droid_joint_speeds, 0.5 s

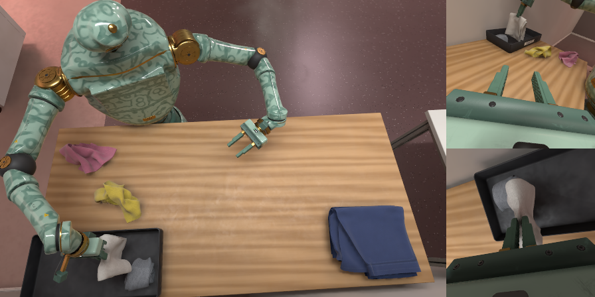R joints 101 33 -82 63 -128 97 18, 685 -262 205, 30 6 -95, -30 -94 -15, 7. L joints 25 68 -17 97 164 -73 -60, 485 292 198, 26 -94 -22, -96 -27 0, 45. Torso joints 278. Base. Camera 798 130 1108, -34 13 -93, 35 94 0

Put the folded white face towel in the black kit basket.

[-0.07, 0.05, 0.03, 0.03, 0.02, -0.08, 0.01, 0.95, 0.00, 0.00, 0.00, 0.00, 0.00, 0.00, 0.00, 0.59, 0.000, 0.000, 0.000, 0.000]
